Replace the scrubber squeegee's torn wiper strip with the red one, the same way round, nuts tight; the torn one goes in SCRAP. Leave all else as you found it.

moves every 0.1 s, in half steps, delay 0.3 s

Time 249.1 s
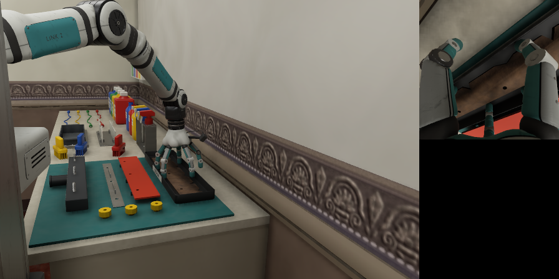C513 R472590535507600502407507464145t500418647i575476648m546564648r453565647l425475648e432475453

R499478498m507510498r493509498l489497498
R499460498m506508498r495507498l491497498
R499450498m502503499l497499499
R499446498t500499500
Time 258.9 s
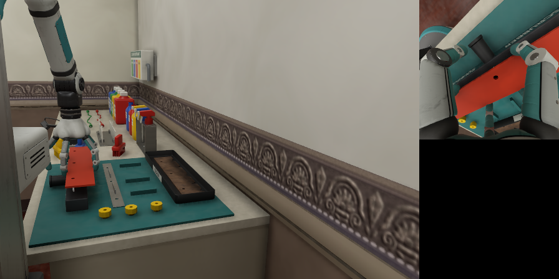C513 R393578497500600500593500536130t500428647i569476646m543560646r457560646l431476646e396435434

R501506497i500517500
R501508497m495476500r505476500l500517499
R502512499
R502516499i500518499
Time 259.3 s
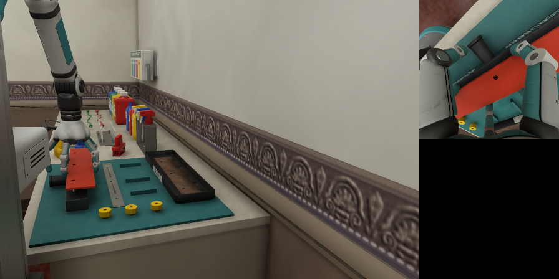C513 R393579497500600500593500536130t500428647i569476646m543560646r457560646l431476647e396436436

R501518497m495475500r505475500l500518499
R501514497t500495500i504517499m497479501r503479501l495517500
Rt500492500i509516500m500482503r500482503l490515500
Rt500489500i514514500m503486504r497486504l486514500
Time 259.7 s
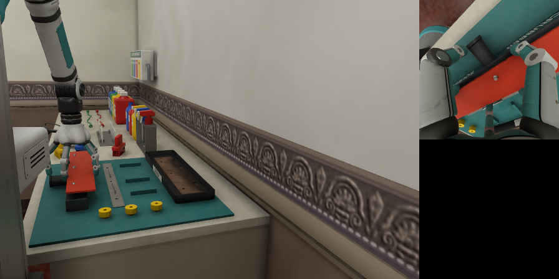C513 R393583498500600500593500536130t500428647i569476647m543560646r457560646l431476646e395438438

Rt500489500i519513499m506490504r494490505l480512499
Rt500490500i525510497m509494504r491493504l477509497
R500504500499500498500t500493500i527508494m510495502r490494502l481508495
Ri520507494m509496501r490496501l486508495
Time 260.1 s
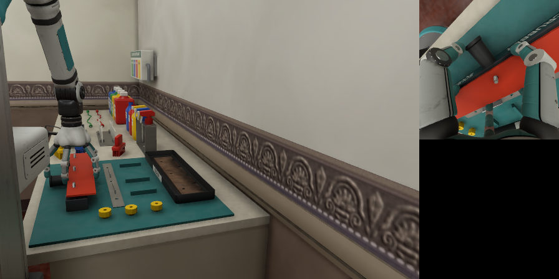C513 R393584497499600500593501536140t500419647i570477648m544562648r456562648l426477648e396438438

Ri512508495m507497500r492497500l492505497
Rm506498499r494498499
Ri503506499m505498499r495497499l499503500
Ri499505500m504499498r496498498l502503500
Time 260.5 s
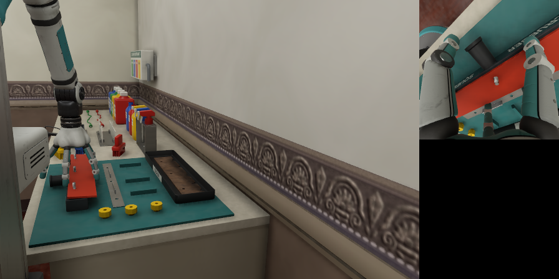C513 R392584498500600500593500537155t500410647i592478645m552565650r448565650l409479646e395439438

Ri497505501m503500499r497500499l504502501
Ri495504501m501501499r499501499l505501501
Ri495503500m500502499r500502499l506500501
Ri494502499m499502499r502502499l506500501
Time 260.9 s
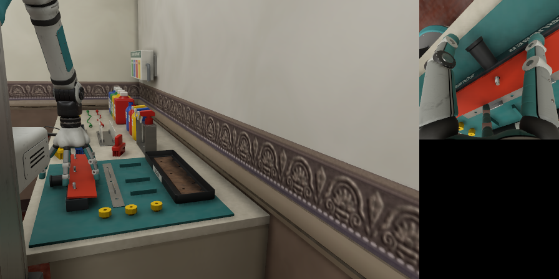C513 R392584497500600500593500537158t500410647i596479644m558566648r442565648l406479645e395439438

Ri493501499m495505499r505506499l505500501
Ri494501500m495505499r505506499l504499501
Ri494500501l503501501
R504498499i496500502l503500501
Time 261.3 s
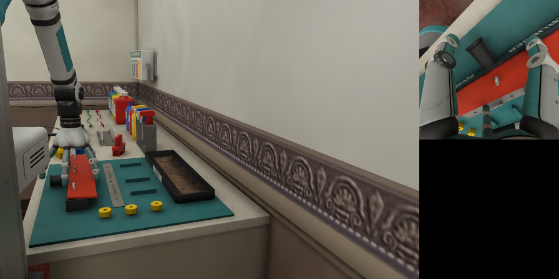C513 R392584497500600500593500537158t500410647i591479644m558568647r442567647l411477645e395439438

Ri496499503l502499501
R504484499t500503500i489499502m497498500r502497500l507498501
R504454499500498500500t500507500i486500502m495495500r505494500l509499501
R504442499502496499500t500510500i486501501m494492500r506492500l511501500
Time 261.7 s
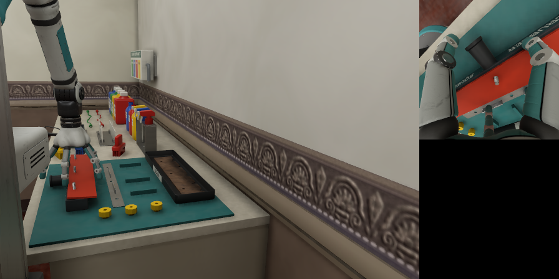C513 R393584498500600500593500537158t500410647i586477644m553572646r447573646l414476646e395439438

R504460500504492500500t500511500i489502501m494491500r506492500l510502500
R505484502504490500500t500509500i489503500m494491500r506492500l510503500
R507494506506490500500t500507500i489504500m494491500r506492500l510503500
R506496504506488500500t500506500i489503500m493491500r507491500l511503500
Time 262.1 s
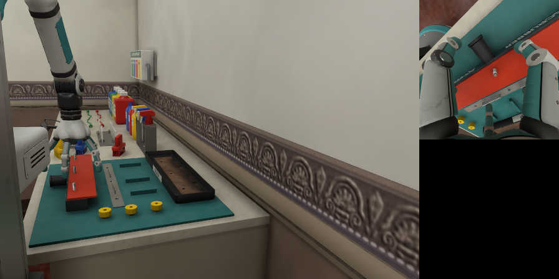C513 R393576498500600501592499539146t500418647i572477647m547565647r452565647l425476647e396434433

R508496503506488500500t500506500i490503500m493491500r507491500l511503500
R508496503506488500500t500507500i489503500m493491500r507490500l511503500
R508496503508488499500t500508500i489504500m493491500r507490500l511504500
R506494504508488499500t500509500i489504500m493491500r507490500l511504500
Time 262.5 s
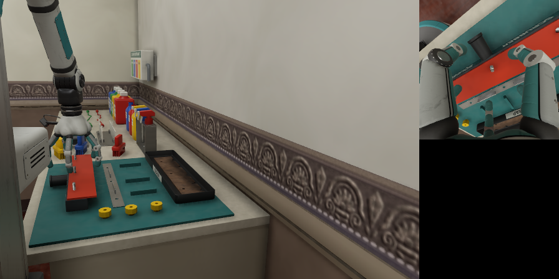C513 R394575499500600505589498546123t500428647i559481647m540555647r460555647l437479647e396433432

R508494503506488500500t500509500i489504500m493490500r507491500l511504500
R508496503506488498500t500509500i489504500m493490500r507491500l511504500
R508498503506488498500t500509500i488504500m493490500r507490500l511504500
R506496504506488498500t500510500i488504500m493490500r507490500l512504500
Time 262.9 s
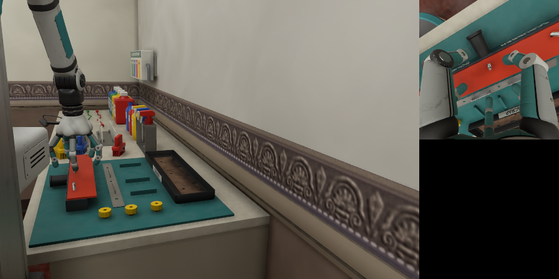C513 R395574500500600510585495553101t500437647i548484647m533546647r467545647l448483647e397432431

R506496504506488500500t500510500i488504500m493490500r507490500l512504500
R506496504508488499500t500511500i488504500m493490500r507490500l512504500
R508496503506488498500t500511500i494502500m493490500r507490500l512503500
R507496502506488498500t500511500i494502500m493490500r507490500l508502500
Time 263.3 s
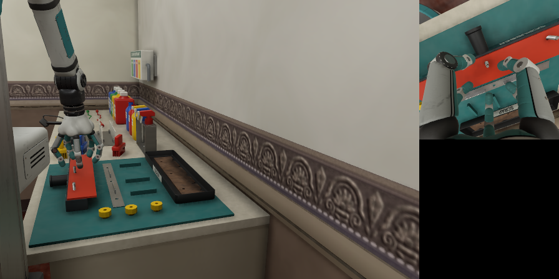C513 R397574502500599514579491561072t500450647i533489647m524533647r476533647l463488647e397431430

R506496504506490498500t500511500m497495500r504495500l506502500
R508496503506490498500t500511499m497496499r504495499l504502499
R508496503503488497500t500511499
R508498503503488497500t500506500m498498500
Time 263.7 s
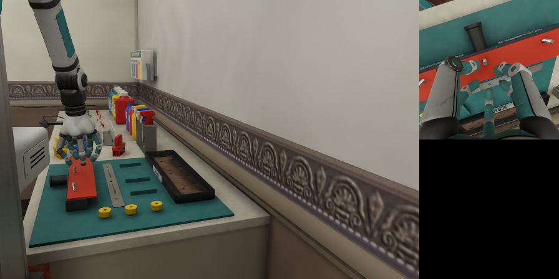C513 R398573503500598519573487567045t500463647i524492647m516522647r484522647l475492647e398430429

R506498504503488497500t500505500m499499500r501499500l501500500
R506498504504488499500t500502499i496501498m498497499r502497499l504501499
R506496504504488499500t500501500i499500499m500499500r500500501l501500500
R508496503503488497500t500501500
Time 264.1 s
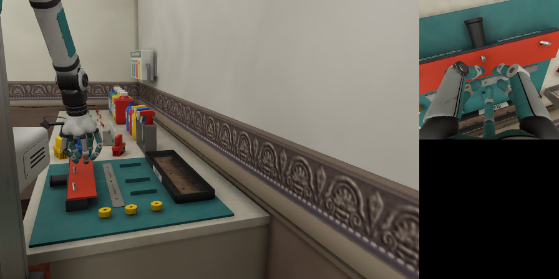C513 R399573504501598521567484572032t500474647i523493647m514519647r486519646l478493646e398430429

R508498503503488497500m501501501r499501501
R506498504503488497500m500501500
R506498504503490497500
R506498504501490497500
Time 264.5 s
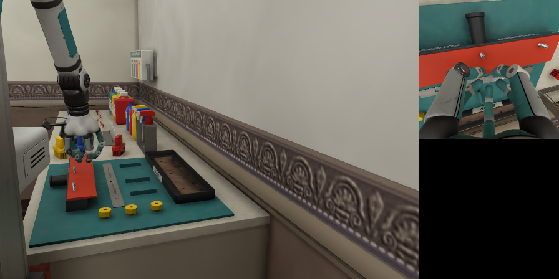C513 R400572505501597524560481578030t500476647i521493646m513518646r487518647l479493646e399430429

R508498503501488497500
R508498503501488497500
R508498503500488496500l499500500
R507498506500488496500
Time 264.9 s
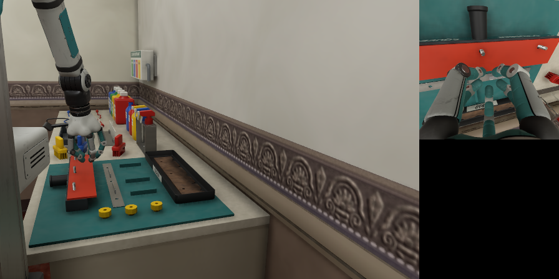C513 R401573506501597525553478582030t500477647i521493646m513519646r487518647l479493646e399431429

R506498504501488497500
R508498503501490497500
R508498503501490497500
R506498504500488496500
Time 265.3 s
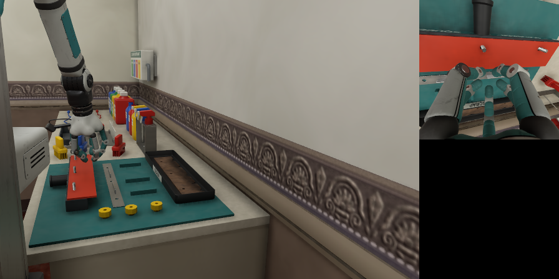C513 R403572508501597526544477587030t500477647i521493646m513519646r487518647l478493646e400431430

R506498504500488496500
R506498504501488497500
R508498503501488497500
R508498503500488496500
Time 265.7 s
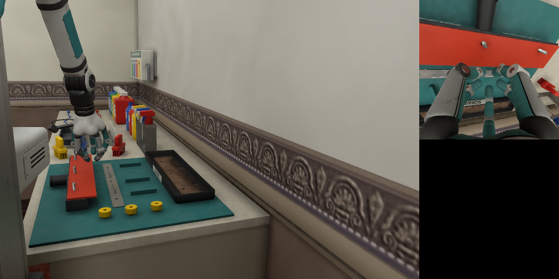C513 R404572509501597526538475589030t500477647i521493646m513519646r487518647l478493646e400431430

R506500504500488496500
R506500504501490497500
R506498504499490498500
R508498503499488496500
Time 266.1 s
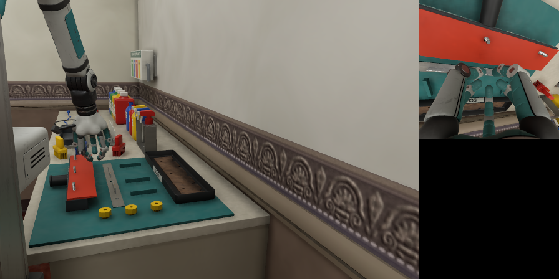C513 R405572510502596526528474593030t500477647i521493646m513519646r487518647l478493646e401432431

R508498503500488496500
R506498504501488497500
R507498506501488497500
R510504509496482495500
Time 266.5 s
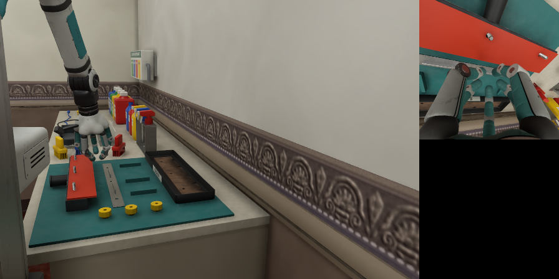C513 R406573511502597526519474595030t500477647i521493646m513519646r487518647l478493646e401432431

R517514515486468492500
R525526525476452492500
R532538533465438494500
R530538531466442496500
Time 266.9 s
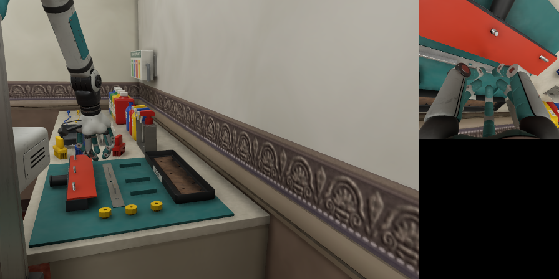C513 R408573513502597526509474596030t500477647i521493646m513519646r487518647l478493646e402433432

R520524518478462498500
R509506505491484499500
hold
hold
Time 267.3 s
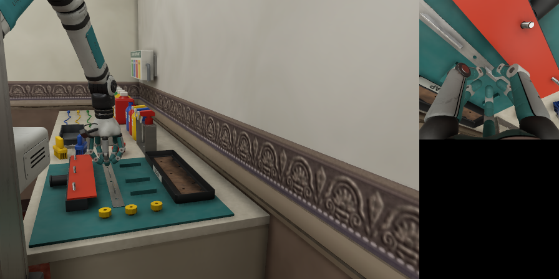C513 R414581519500600502467498594030t500477646i521493646m513519646r487518647l478493646e406447446

R499500498500500500500
hold
R499508498
R497528499
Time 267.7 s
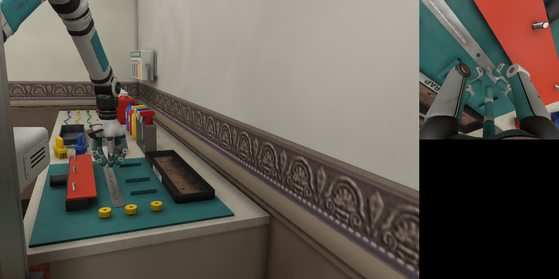C513 R414581519500600500464500593030t500477646i521493646m513519646r487518647l478493646e406448446

R498544501
R500546500
R501536497502498499500
hold
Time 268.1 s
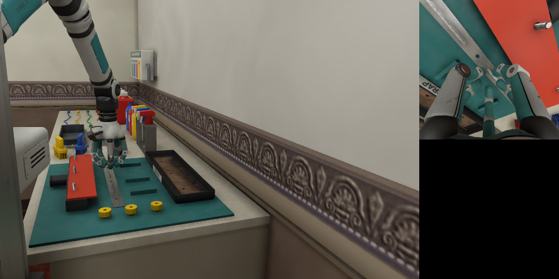C513 R414586519500600500463500593030t500477646i521493646m513519646r487518647l478493646e406451449

hold
hold
Rt500503500i498501500m498498500r502497499l502500500
Rt500505500i496501500m497496500r503495499l504501500
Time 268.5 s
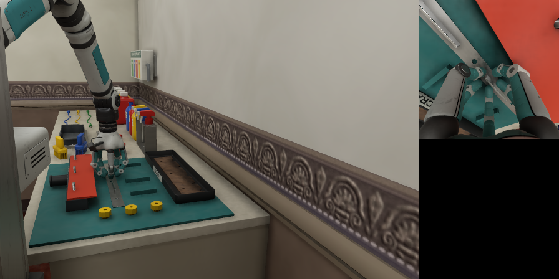C513 R414592519500600500463500593030t500477646i521493646m513519646r487518647l478493646e406454450

Rr503496500
Rt500505500i496501500m497496500r503496500l504501500
Rt500505500i496501500m497496500r503497500l504501500
Rt500505500i496501500m497496500r503496500l504501500
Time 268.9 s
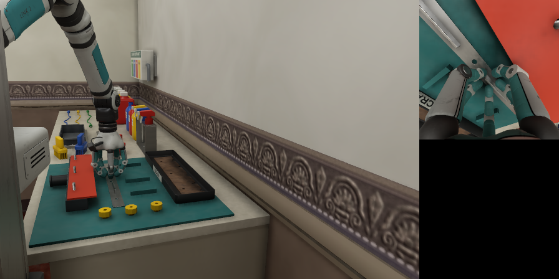C513 R414592519500600500463500593024t500480647i519494646m512517647r488515646l480494646e406454450

Rt500499500i496502500m497496500r501500500l504501500
Rt500499499i496502500m497495500l505502500
R500500500i496502500m500499499r500501499l505502500
Ri495501500m500500499l505502500
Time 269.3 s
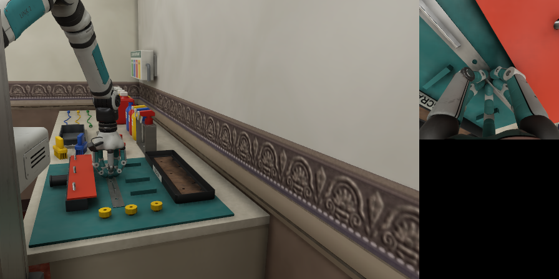C513 R414592519500600500463500593015t500484647i515495646m509512647r490513647l484495647e406454450

Ri495501500l505502500
Ri495502500l505502500
Ri494502502l505501502
Rt500504498i489504499m496495497r504495497l507502496
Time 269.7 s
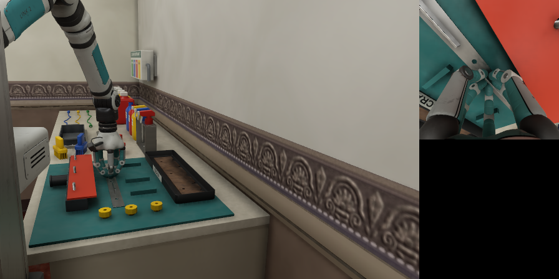C513 R414592519500600500463500593016t500482647i511496647m509511647r490513647l490497647e406454450

Rt500517490i476508480m485480483r515480484l524508480
Rt500528480i464512459m477469467r523469469l538512459
Rt500531476i461513449m476467460r525468463l543513450
Rt500528478i461513453m477469462r524471466l542512453
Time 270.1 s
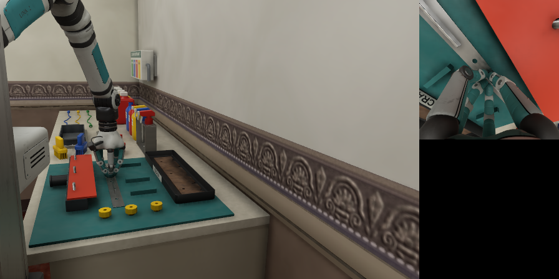C513 R414591519500600500463500593011t500484646i506498649m507509645r491510645l491498648e406454450

Rt500527479i461513455m476470463r523471465l540512456
hold
hold
R499470498495500498500
R499444498490500497500
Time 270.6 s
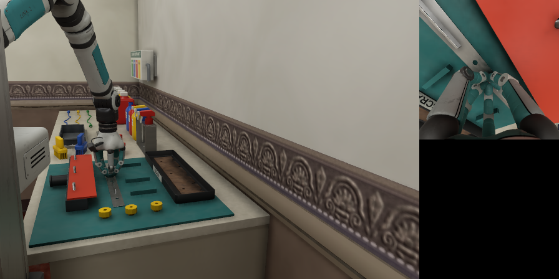C513 R414592520500600501463500593006t500487644i506498646m507507644r492508643l493498646e406454450

R500428500490500495500
R499428498488500496500
R486438497490500495500
R471456492492500497500
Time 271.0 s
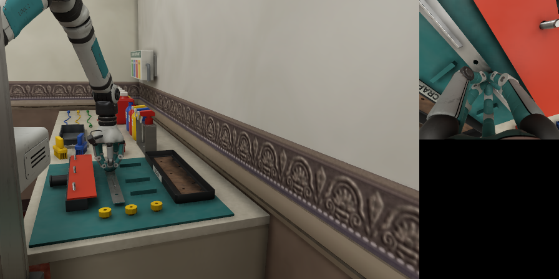C513 R414585519502600496463504593006t500487644i506498646m507507643r492507643l493498646e406452449

R450472487
R436486484
R433492483
R440492485498502501500
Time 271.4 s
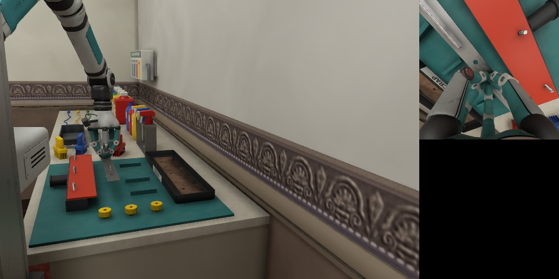C513 R408574518504599491463510592006t500487644i506498646m507507643r492507643l493498646e401446445

R461494487
R482496492
R497496497
hold
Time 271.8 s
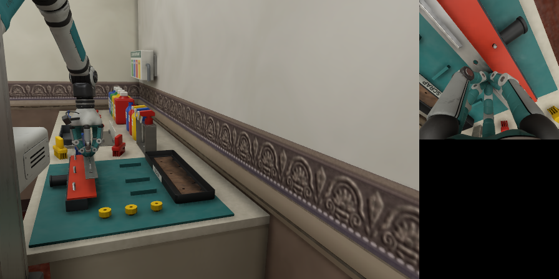C513 R396573515504599490464511593006t500487644i506498646m507507643r492507643l493498646e396444444

Rt500526480i461513454l540513455
hold
hold
hold
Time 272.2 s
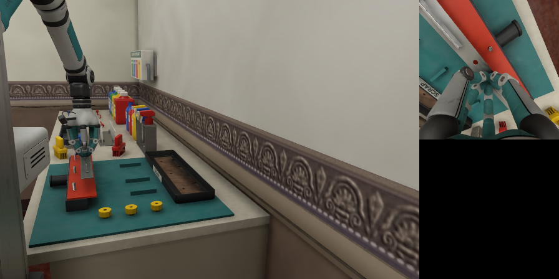C513 R395573515504599490464511593006t500487644i506498646m507507643r492507643l493498646e395444443

hold
R504496499
hold
R502496499499500498500
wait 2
R486500491500500500500
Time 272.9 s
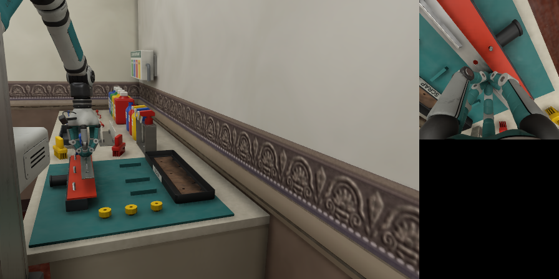C513 R395573515504599490464511593006t500487644i506498646m507507643r492507643l493498646e396444444

R472504483503500501500
R464504480504502500500
R469502482504502500500t499526481
R480500488
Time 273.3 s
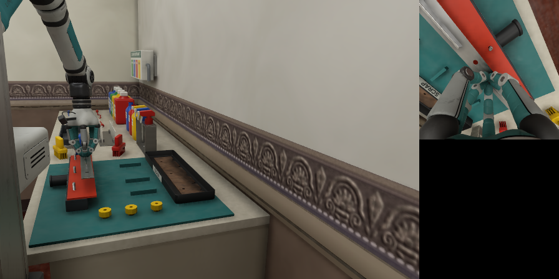C513 R393573514504599490464510593006t500487644i506498646m507507643r492507643l493498646e394443443

R491498495
R499498496
hold
hold
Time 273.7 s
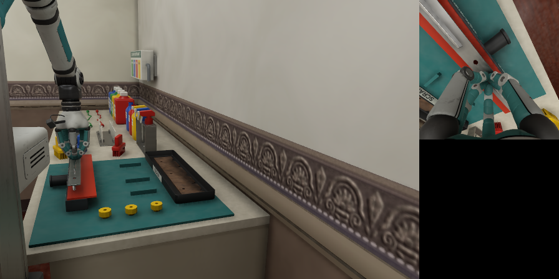C513 R387575512504600494464507593006t500487644i506498646m507507643r492507643l493498646e392442441

hold
R502498499
R502502499500502500500
R503506497
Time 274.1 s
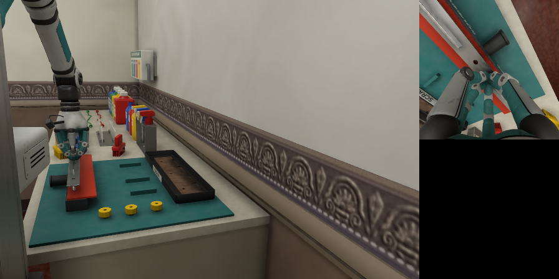C513 R387575511504600493464507593006t500487644i506498646m507507643r492507643l493498646e392442441

R503510497
R501510497i460514453
R502510499
hold
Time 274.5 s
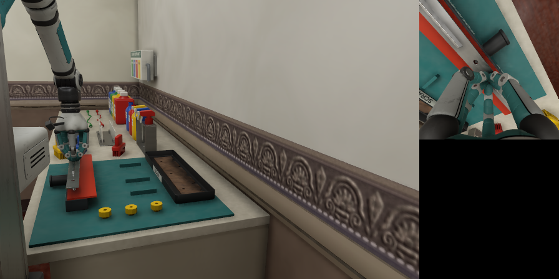C513 R387577511503600494465507593006t500487644i506498646m507507643r492507643l493498646e392443442

hold
hold
R501496497
hold
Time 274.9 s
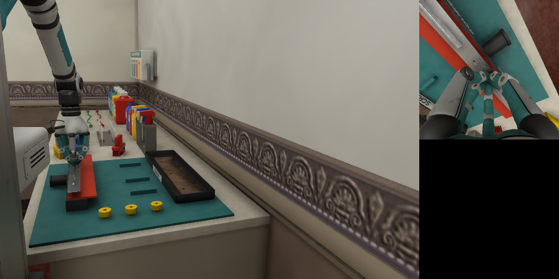C513 R387578511503600494465507593006t500487644i506498646m507507643r492507643l493498646e392444443

R501502497t499525482
R501508497
R502510499
R502510499500500500500t499520487i467512466m481476474r519477475l534511468
R501506497t500507496i487505491m493491493r507491493l513504491
Rt500499500i501500500m500500501r500500501l499500500
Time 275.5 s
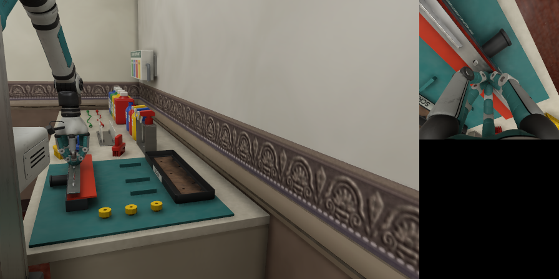C513 R387580511503600494465507593006t500487644i506498646m507507643r492507643l493498646e392445444

Rm500501500r499500500
Rt500500499r500501499
Rt500500499i500501499m500500499l500501499
Rt500498499i502501499m501502499r499502499l499500499
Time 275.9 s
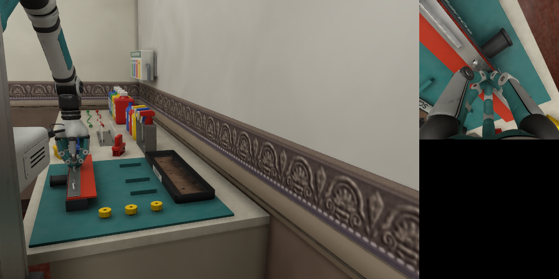C513 R387581511503600494465507593010t500485645i508496647m508508645r491508644l491497647e392445444

Rt500492500i507499499m503506500r497506500l493498499
Rt500492502i510498500m504507502r497507502l490497500
Ri512497500m503507502l489497500
Rt500498502m502505502r498504503
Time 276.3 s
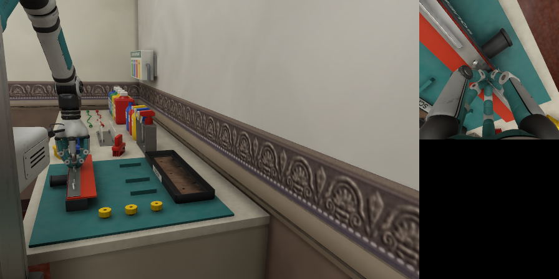C513 R387581511503600494465507593014t500483644i509496647m509510644r490511644l490496647e392445444

Rt500501501m501503501r499502501
Rr499502501
Rt500501500
hold
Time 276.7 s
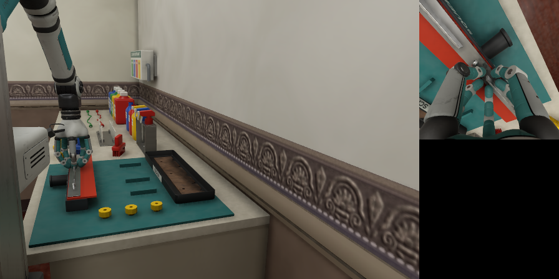C513 R387581511504600494465507593028t500476646i520493646m512517646r487517646l480493646e392446444

R503494497503500501500t500498500i501500500m502502500r499502500l498499500
R511468489507504502500t500495500i505499500m504505500r496506500l495498500
R523444476513510501500t500494500m504505500l495498500
R546448452524520501500t500496500r498504500
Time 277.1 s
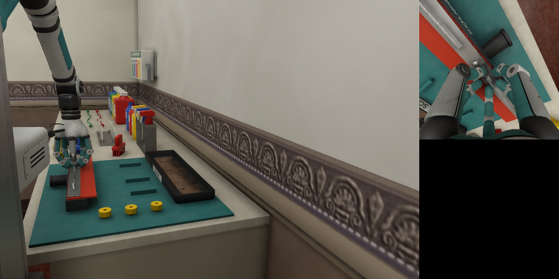C513 R387581511503600494465507593029t500477647i522493646m513518646r486518646l478493646e392445444

R567468431536528503500i502499500r499501500
R581482417538534504500
R588486412532538505500
R591492408521540505500
